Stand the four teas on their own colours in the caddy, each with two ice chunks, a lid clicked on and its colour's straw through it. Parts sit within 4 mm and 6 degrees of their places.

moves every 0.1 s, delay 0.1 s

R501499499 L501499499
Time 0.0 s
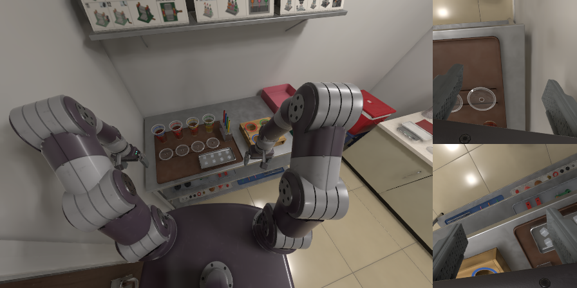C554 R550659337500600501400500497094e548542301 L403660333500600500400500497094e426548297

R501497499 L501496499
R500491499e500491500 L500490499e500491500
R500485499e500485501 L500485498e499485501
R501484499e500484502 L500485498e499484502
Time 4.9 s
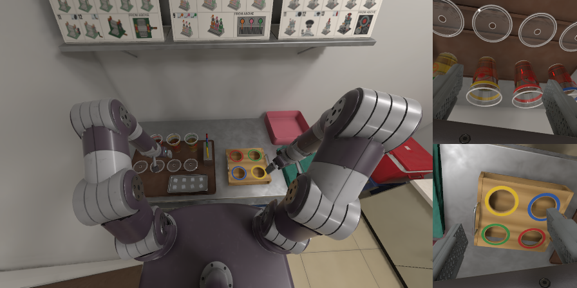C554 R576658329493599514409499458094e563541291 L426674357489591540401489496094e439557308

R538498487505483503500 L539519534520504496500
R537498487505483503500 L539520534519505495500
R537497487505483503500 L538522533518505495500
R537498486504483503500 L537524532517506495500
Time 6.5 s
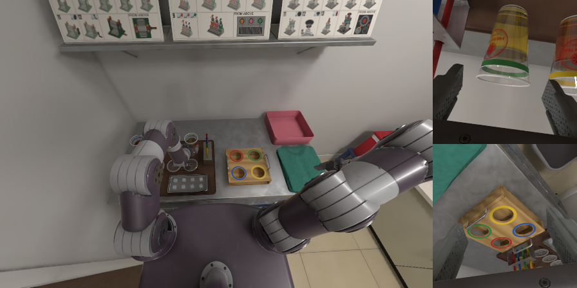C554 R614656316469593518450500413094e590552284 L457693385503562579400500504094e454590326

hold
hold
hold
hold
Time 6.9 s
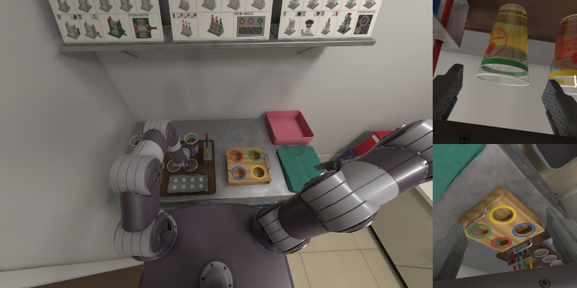C554 R614656316469593518450500413094e590552284 L456693385503562579400500504094e454589326

L499507506
L498516514
L498523522
L498526526
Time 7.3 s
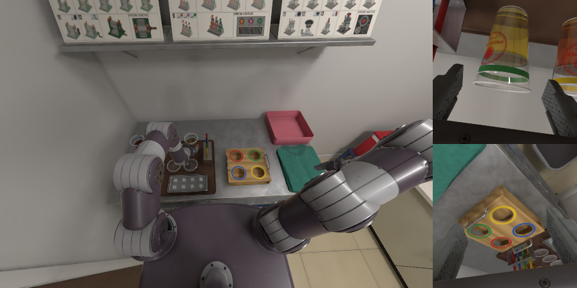C554 R614656316469593518450500413094e590552284 L456698390503562579400500504094e454593328

L499525527
L499522525
L500518521
L500514517
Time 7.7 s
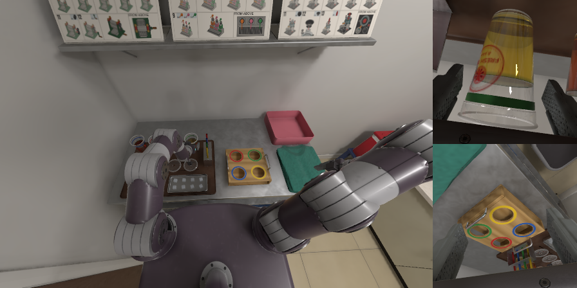C554 R614656316469593518450500413094e590552284 L456708401503562578400500504094e453606331

L500507509
L499501502
hold
L499499499501500500479
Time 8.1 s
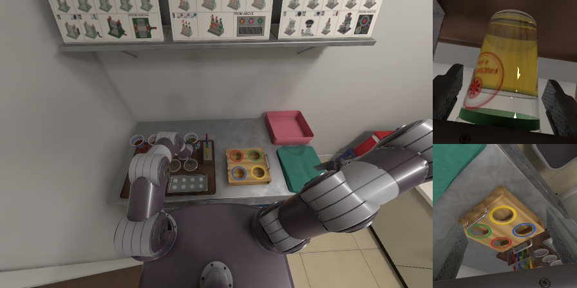C554 R614656316469593518450500413094e590552284 L456711405503562579400500504094e454612332

hold
hold
hold
hold
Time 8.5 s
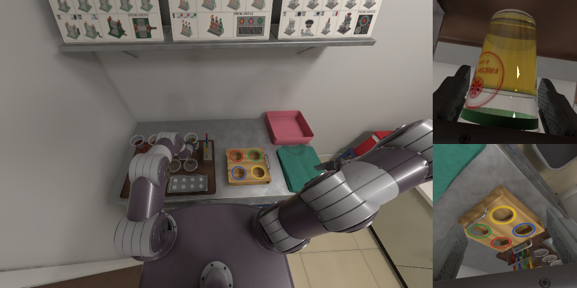C554 R614656316469593518450500413094e590552284 L456711405503561579400499504077e453612332

hold
L499490495
L500480489
L503472480501501500500
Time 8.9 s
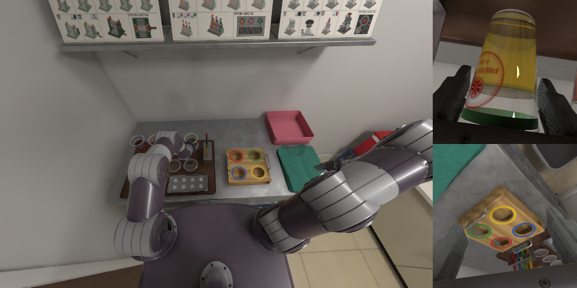C554 R614656316469593518450500413094e590552284 L456709403503562579400500504077e454611332

L506471470501502500500
L509471461501503500500
L512473457500505500500
L516476455500506500500
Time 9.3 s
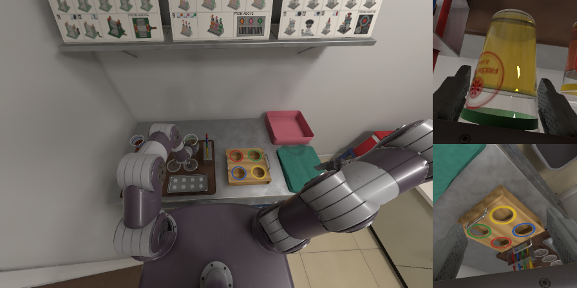C554 R614656316469593518450500413094e590552284 L459697389505562579400499507077e455596328

L518477456501506499500
L520479459501507499500
L522482463501507500500
L520486469500506500500
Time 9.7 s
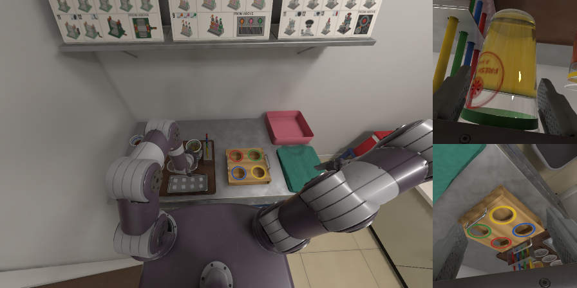C554 R614656316469593518450500413094e590552284 L467688372513562578401500517077e458585322

Re500501500 L517489476500506499500e511490495
L515491482501505499500
L515492484501504500500
L520491482501505500500
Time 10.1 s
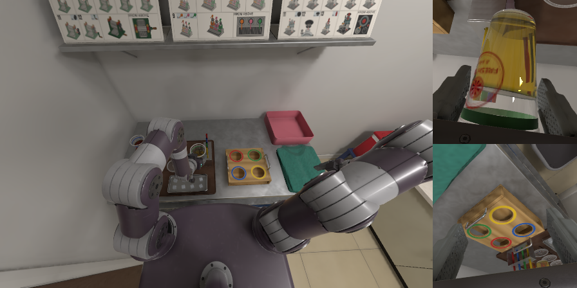C554 R614656316468593518450500413094e590552284 L475685362519561577403500524077e463580319

L528489480501506500500
L538489484500507499500
L547490491500507499500
L551493502500505500500
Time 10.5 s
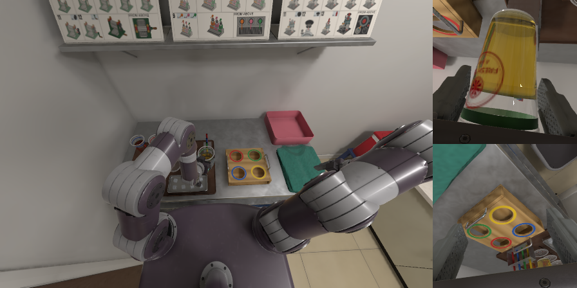C554 R614656316469593518450500413094e590552284 L488681355525562575405500532077e472577314

L551495510500504500500
L551497515500503499500
L549497518501503499500
L549497519
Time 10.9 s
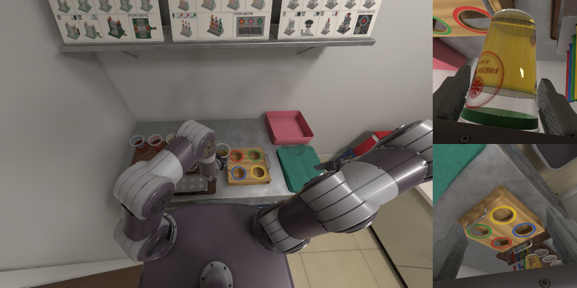C554 R614656316469593518450500413094e589552284 L510680360528562573407499537077e485576309

L549497518500502499500
L550497518500502499500
L549496518500503500500
L549496518
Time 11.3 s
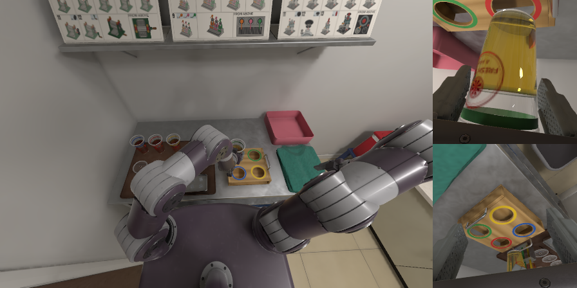C554 R614656316469593518450500413094e589552284 L532680369530562573408499539077e495580308

L548496518501502499500
L548496518501503499500
L547497518
L542499516501502499500
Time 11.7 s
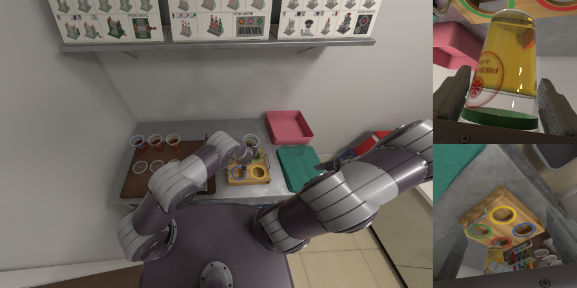C554 R613656316469593518450500413094e589552284 L553680377532562572409499542077e503586308

L535503513501502499500
L524512509
L513521506
L505523503
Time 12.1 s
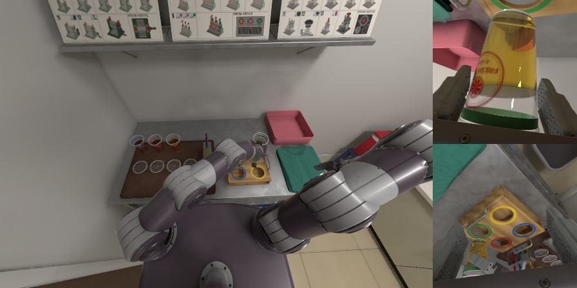C554 R613656316469593518450500413094e589552284 L567685382534562571410499543077e509597309

L500518500
L498510499
hold
hold
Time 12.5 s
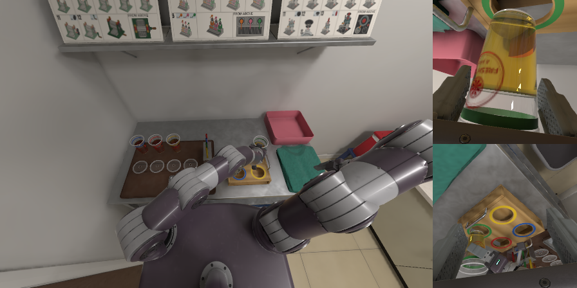C554 R613656316469593518450500413094e589552284 L568692383534561571410500543077e511607310

hold
hold
L498498499
L497498499
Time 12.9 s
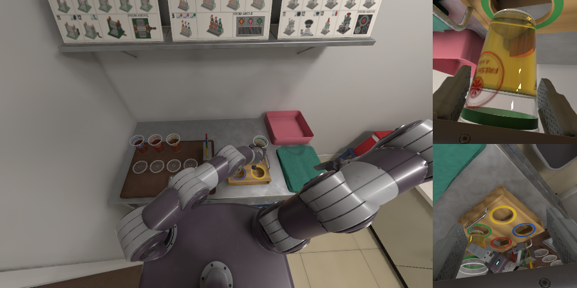C554 R613656316469593518450500413094e589552284 L568692383534562571410500543077e511607310

hold
hold
hold
L497504494
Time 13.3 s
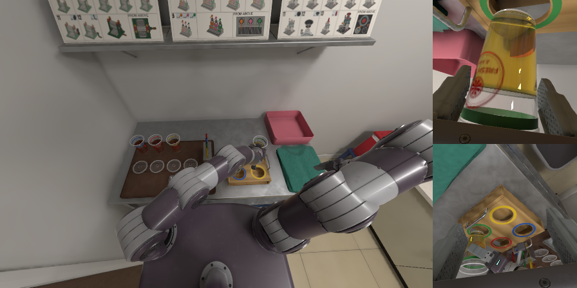C554 R613656316469593518450500413094e589552284 L567692383534562571410500543077e510607310

L496510490
L496516492
L498520496
L499520499
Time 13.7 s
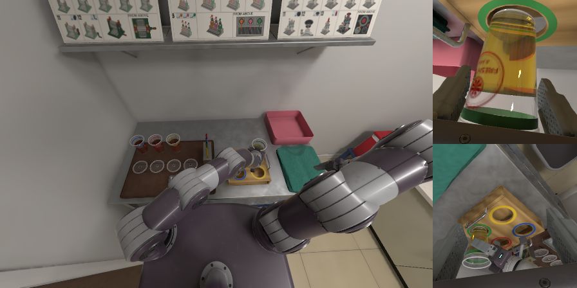C554 R613656316469593518450500413094e589552284 L566698381534561571410499543077e511610309

L499517499
L498509498
hold
hold
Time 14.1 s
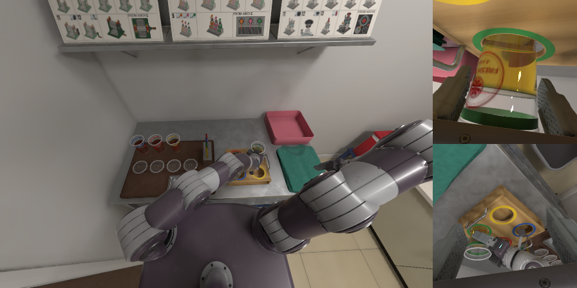C554 R613656316469593518450500413094e589552284 L566704380534561571410499543077e511617309

hold
L498503500
L497508501501500499500
L497510500
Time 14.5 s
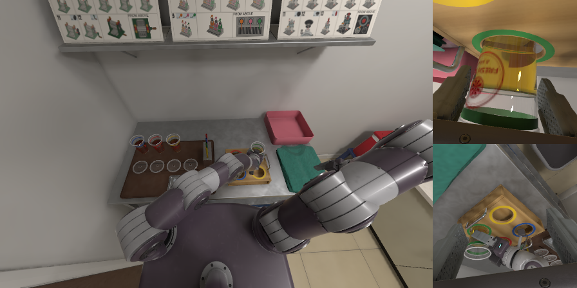C554 R613656316469593518450500413094e589552284 L566706381534561571410500543077e511618309

L497509499
L498505499
L499502499500501500511
L499500499
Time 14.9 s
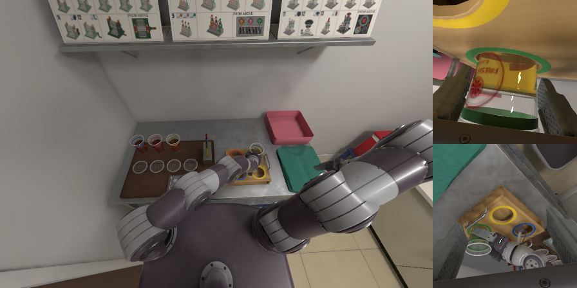C554 R613656316469593518450500413094e589552284 L566709381534561572410500543078e510623309

L498500498500500500500
hold
hold
L499499499
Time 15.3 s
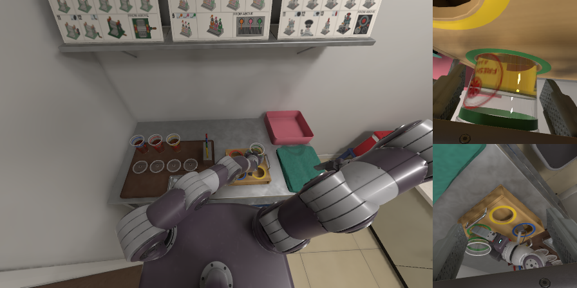C554 R613656316469593518450500413094e589552284 L566710381535561571410500544088e510624309

hold
hold
L494490490501500500506
L489481481
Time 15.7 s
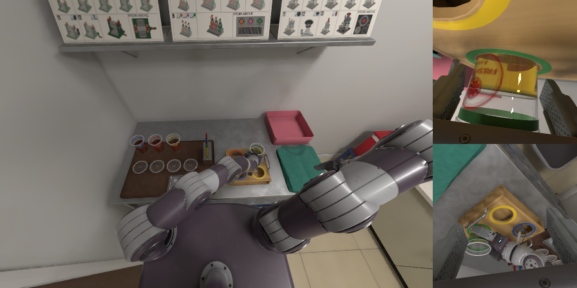C554 R613656316469593518450500413094e589552284 L566710381534561572410500544090e510624309

L484475474500499500500
L478475472
L466481477500497500500
L454490484500494500500
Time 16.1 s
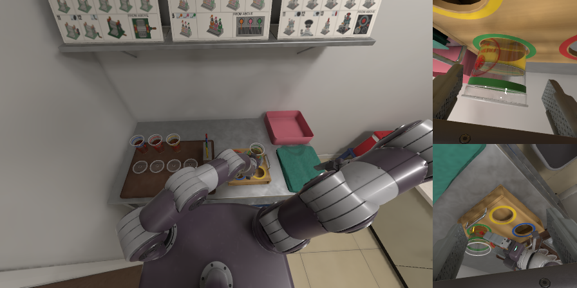C554 R613656316468593518450500413094e589552284 L558699371534560572410500543094e510608307

L446496490499492500500
L442498492499492500500
L441499492500492500500
L441499492500492501500
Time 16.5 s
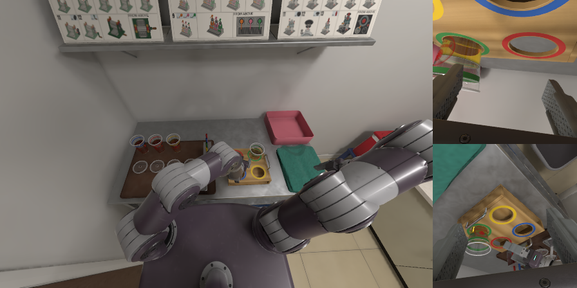C554 R613656316468593518450500413094e589552284 L536698366527561575406501534094e504598307

L442499491500492501500
L441499491500492500500
L441500492501491500500
L440500492501491500500
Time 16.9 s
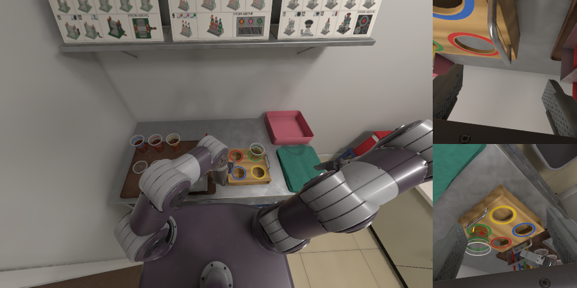C554 R614656316468593518450500413094e589552284 L512697363519561577403501524094e495594310

L441499494500492501500
L440499496500492501500
L440499500500492500500
L440498503500492500500
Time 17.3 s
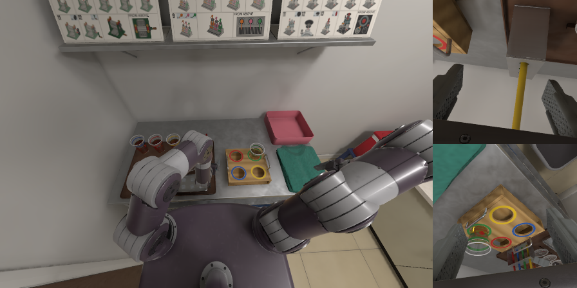C554 R614656316468593518450500413094e589552284 L487697361510561578401500513094e484593315

L441498506501492501500
L441499509501492501500
L442498513500492500500
L442498515500492500500
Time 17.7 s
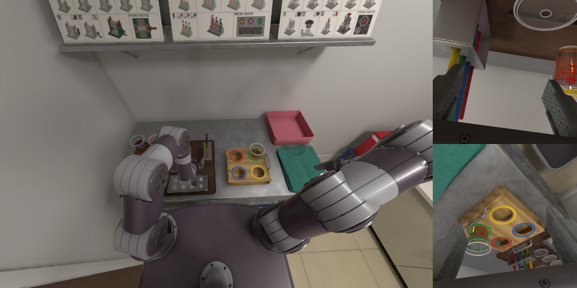C554 R614656316468593518450500413094e590552284 L463697364502561579400500502094e465593321

L443498515500492501500
L443498515500492501500
L444497516500493500500
L444498516500493500500
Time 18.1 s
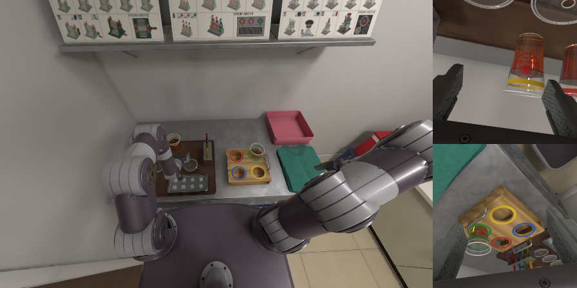C554 R614656316468593518450500413094e590552284 L440696371493561579400500491094e446592323

L444498515500492500500
L444497515500492501500
L446497514500493501500
L449497513500493500500
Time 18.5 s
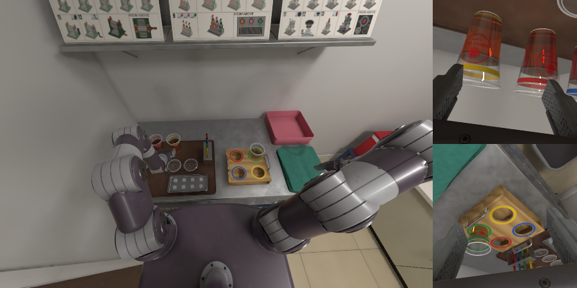C554 R614656316469593518450500413094e590552284 L417696379485561578402500481094e430592322

L458498511500494500500
L470499508499495500500
L484498504
hold
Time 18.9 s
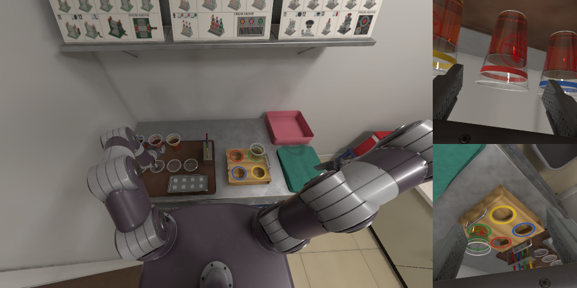C554 R614656316469593518450500413094e590552284 L401696383480562576403501474094e422594321

hold
hold
hold
hold
L500500499
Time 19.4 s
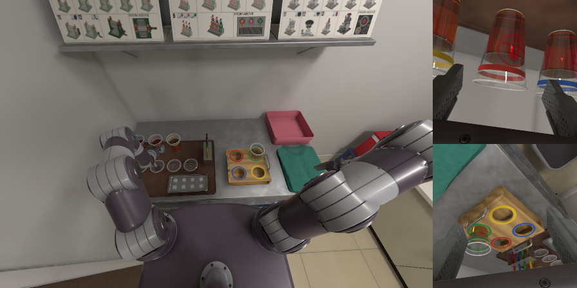C554 R614656316469593518450500413094e590552284 L400695383479562576404500474094e421594321

L501500499
hold
hold
hold
L498506507
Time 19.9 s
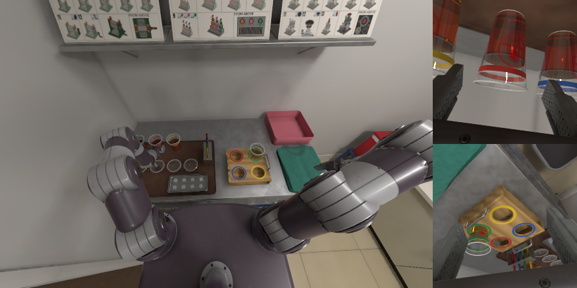C554 R614656316469593518450500413094e590552284 L401696383479562576404500474094e421594321

L495513516
L493518523
L492520527
L492521526501500501500
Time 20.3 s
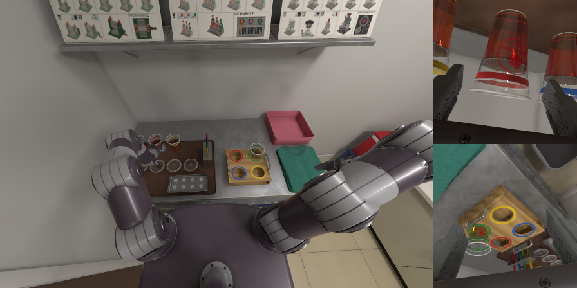C554 R614656316469593518450500413094e590552284 L399701390480562576404500474094e421600323

L492520524
L493516520
L495512515500500500500
L497506507
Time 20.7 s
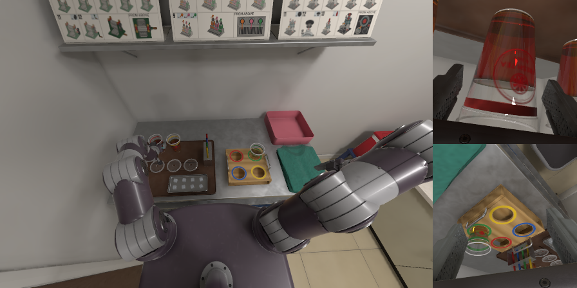C554 R614656316469593518450500413094e590552284 L396710401479561576404500474094e421613326

L499501501
L500499499
L500499499500500500479
hold
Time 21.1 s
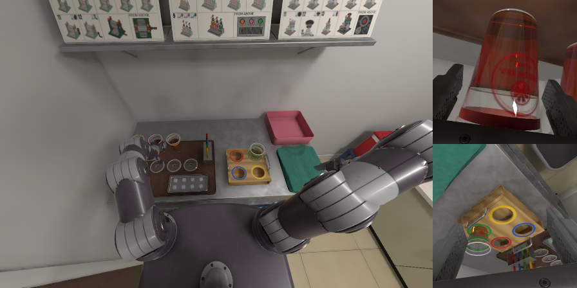C554 R614656316469593518450500413094e590552284 L395711403479561576404500474094e421616327

hold
hold
hold
hold
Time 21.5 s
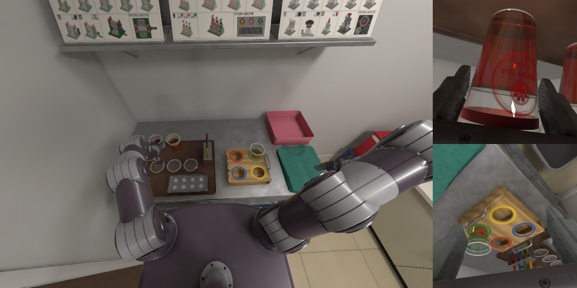C554 R614656316469593518450500413094e590552284 L395711403479561576404500474078e421616327

L501490495
L502480488
L506471480501501500500
L511470469
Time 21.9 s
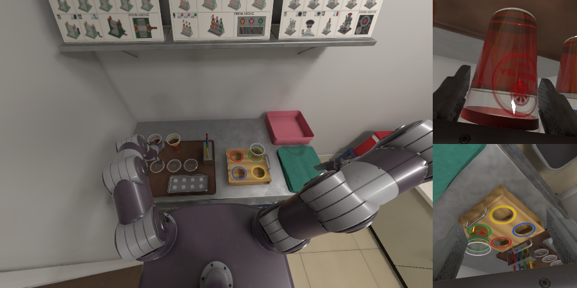C554 R614656316469593518450500413094e590552284 L396707399479562576403500474078e421611326

L516471461501502500500
L521474458
L527477459500502500500
L533479462500503500500
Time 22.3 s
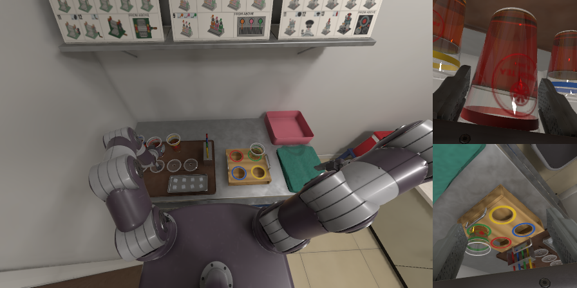C554 R614656316469593518450500413094e590552284 L404695383481561577403500476077e422595322

L540483468501503500500
L546486473501503500500
L550489478500503500500
Re500501500 L553491482500503500500e539491505
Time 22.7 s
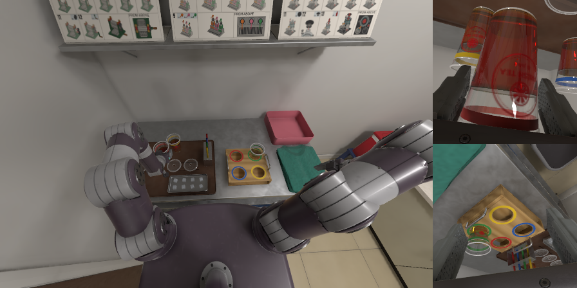C554 R614656316469593518450500413094e590552284 L422689369484562577402500479077e431585318

L554492484501503499500
L554492484501503499500
L554492483
L554491483501503500500
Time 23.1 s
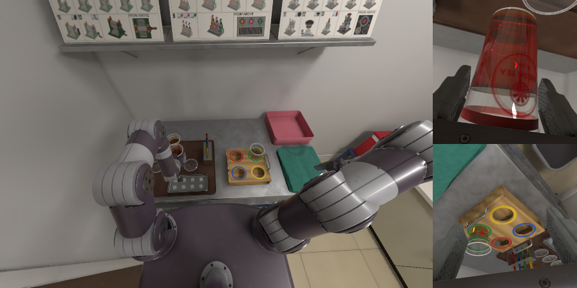C554 R614656316469593518450500413094e590553284 L444686362486562577402500483077e449581319

L555491483
L555492484500503499500
L555493486500503499500
L555493490501503499500
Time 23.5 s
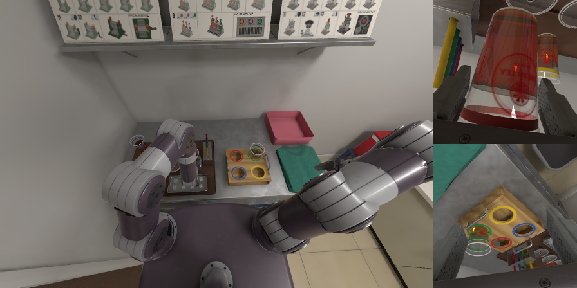C554 R614656316469593518450500413094e589553284 L467683356489562578401499486077e472579314

L555494497501503499500
L555494505500503499500
L553495513
L551496520500502499500
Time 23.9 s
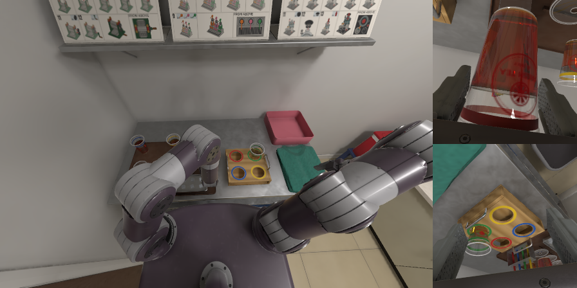C554 R614656316469593518450500413094e589553284 L490681356491561578401500489077e489577306

L549497525500503499500
L547497527
L546497528501502500500
L546497528501502500500
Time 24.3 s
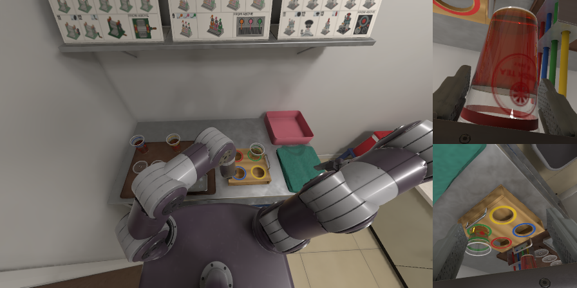C554 R614656316469593518450500413094e589553284 L511681367493562578400500491077e498579305

L544497527501503499500
L540498524
L531506519
L522515514
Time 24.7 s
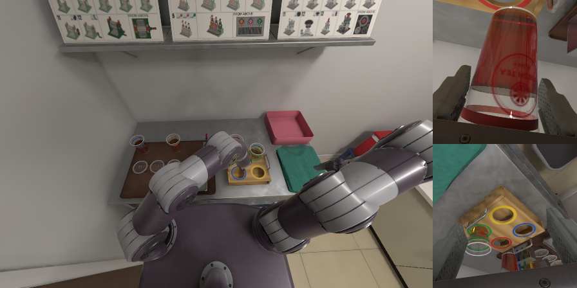C554 R613656316469593518450500413094e589552284 L529682378494562578400500493077e504586307

L512524507501502500500
L504530502
L499533500
L498532500
